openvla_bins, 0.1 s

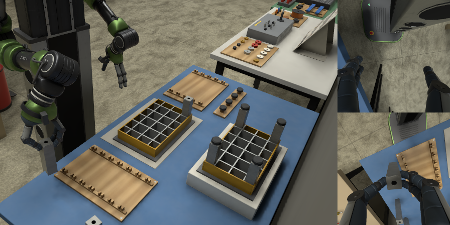R -351 88 898, -8 79 61, 77 -33 54, 24, tips 0 -20 145, 12 21 146, -12 20 147. L -253 -165 1430, -17 75 65, -68 -56 47, 126, tips 0 75 145, 12 -74 147, -12 -74 147. Base. Camera 822, 9 -80 -60

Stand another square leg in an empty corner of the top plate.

134 124 135 130 116 119 17 128 128 128 128 128 128 128 128 128 128 128 128 128 128 128 255 128 128 128 128 128 128 128 128 128 128 128 128
